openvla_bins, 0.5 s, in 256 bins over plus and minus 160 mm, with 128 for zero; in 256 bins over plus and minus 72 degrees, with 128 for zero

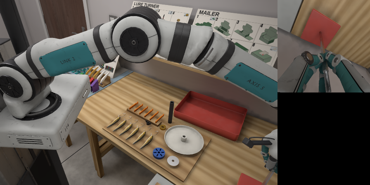R 414 224 577, 15 77 62, 86 -41 30, 5, tips 0 -7 145, 9 -2 149, 7 10 146, -8 9 147, -9 -2 147. Base. Camera 1561, -1 -83 -56

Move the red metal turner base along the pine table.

128 127 127 128 128 128 51 128 128 128 128 128 128 128 128 128 128 128 128 128 128 128 128 128 128
